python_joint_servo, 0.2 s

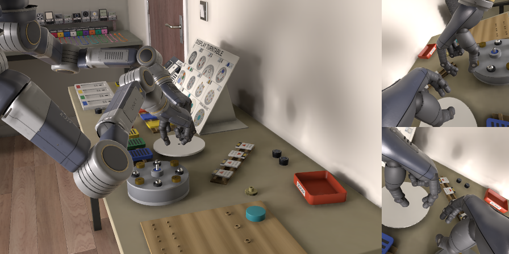R joints 5 48 -68 90 21 -76 63, 486 107 100, -5 24 -97, 98 18 0, 29, tips 15 25 124, 24 69 125, 6 69 125, -10 40 66, -22 40 59. L joints 65 64 -89 91 91 -57 -27, 494 192 101, -7 -19 -98, -68 73 -9, 28, tips 15 -25 124, 24 -69 125, 6 -69 125, -10 -41 66, -21 -40 59. Torso joints 588. Base. Camera 345 -1062 596, 15 92 -36, 99 -17 -2
right.servo_j([0.096, 0.844, -1.188, 1.565, 0.363, -1.321, 1.106])
right.gripper.move(0.029)
right.move_thumb(0.015, 0.025, 0.124)
right.move_index(0.024, 0.069, 0.125)
right.move_middle(0.006, 0.069, 0.125)
right.move_ring(-0.010, 0.040, 0.066)
right.move_little(-0.022, 0.040, 0.059)
left.servo_j([1.141, 1.113, -1.546, 1.581, 1.593, -0.989, -0.476])
left.gripper.move(0.028)
left.move_thumb(0.015, -0.025, 0.124)
left.move_index(0.024, -0.069, 0.125)
left.move_middle(0.006, -0.069, 0.125)
left.move_ring(-0.010, -0.041, 0.066)
left.move_little(-0.021, -0.040, 0.059)
torso.move(0.588)
base.move(0.000, 0.000, 0.000)

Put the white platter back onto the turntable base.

right.servo_j([-0.028, 0.879, -1.125, 1.378, 0.359, -1.202, 1.180])
right.move_thumb(0.014, 0.025, 0.124)
right.move_little(-0.021, 0.040, 0.059)
left.servo_j([1.215, 1.106, -1.556, 1.611, 1.536, -0.955, -0.342])
left.gripper.move(0.029)
left.move_thumb(0.015, -0.026, 0.124)
left.move_index(0.023, -0.069, 0.125)
